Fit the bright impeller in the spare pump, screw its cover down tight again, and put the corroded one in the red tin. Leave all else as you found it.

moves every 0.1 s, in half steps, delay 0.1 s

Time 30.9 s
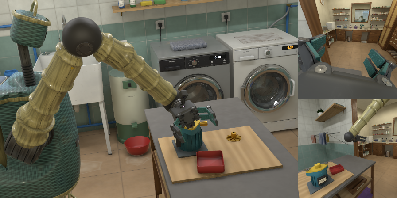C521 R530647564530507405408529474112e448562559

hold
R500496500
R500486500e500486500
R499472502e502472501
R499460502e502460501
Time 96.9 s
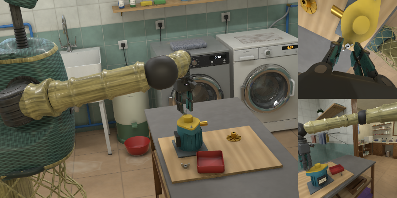C521 R528685702500600500402500479032e504604587

hold
R500500500
R500498500500500500500
hold
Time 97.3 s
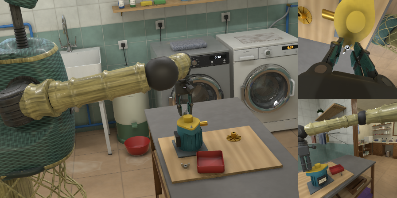C521 R528687701500600500400500490032e504604587

R500500500500500500468
R500500500500498500500
R499500502500494500500
R499500502500466500500
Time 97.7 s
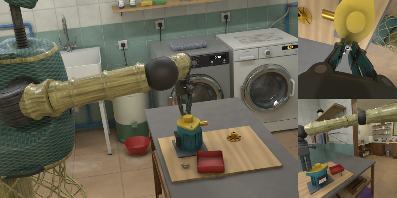C521 R528687701500600500401500489003e504604587

R499500502500428500500
R500500500500406500500
R500500500501398498500e503522492
R500500500501396498500
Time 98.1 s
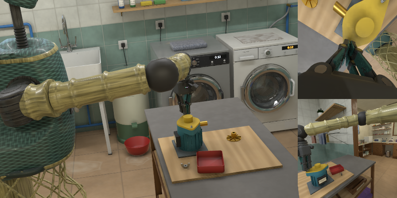C521 R528687701500600500420500440003e504607586

R500500500500398500500
R499500502500398500500
R499500502500398500500
R499500502500398500500e501516496
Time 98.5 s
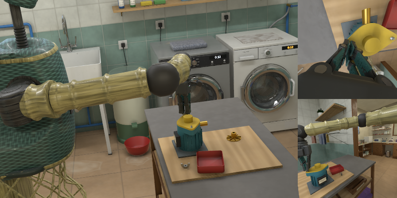C521 R528687701500600500484500401003e504609586

R500500500500398500500
R500500500502398501500
R499500502502398501500
R499500502501398498500e501512498
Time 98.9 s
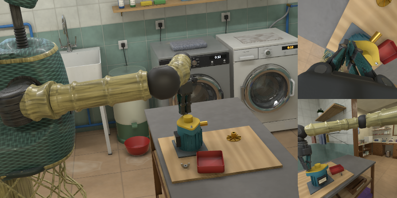C521 R528687701500600500556500417003e505612585

R499498502501398498500
R499498502502398501500
R499500502502398501500e501514496
R499500502502398501500
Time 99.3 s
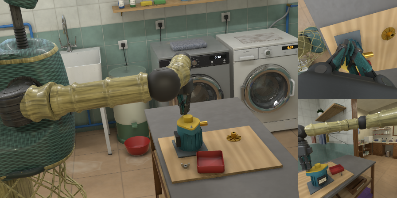C521 R528687701500600500598500479003e505614585

R499500502502398501500
R499500502502398501500e501512498
R499500502503400499500
R499500502502398501500
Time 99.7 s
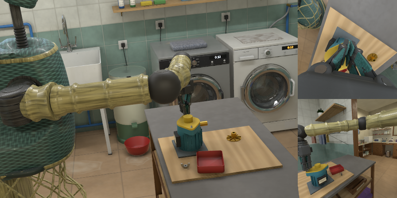C521 R528687701500600500585500552003e505616585

R499500502502398501500e501512498
R499498502500398500500
R499498502502398501500
R499498502502398501500e501512498
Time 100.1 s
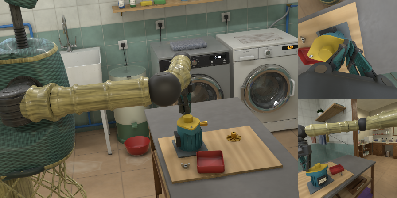C521 R528687701500600500526500597003e505617584

R499498502500398500500
R500498500500398500500
R500498500500398500500
R500498500500398500500e499510496
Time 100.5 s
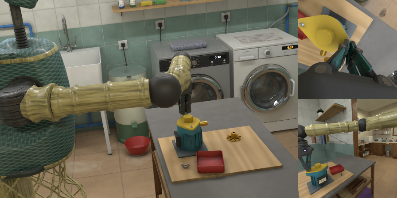C521 R528687701500600500452500588003e505618584

R500498500500398500500
R500500500500404500500
R500500500500440500500
R500500500500478500500
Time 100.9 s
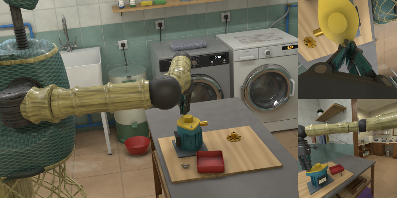C521 R528687701500600500407500536003e505620584

hold
hold
R500498500500500500526
R500496500500506500500
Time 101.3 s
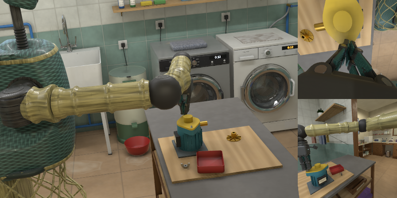C521 R528687701500600500405500532003e505620584

R500488500500534500500
R499480502500564500500e500492500
R499480502500586500500
R498486499500596500500
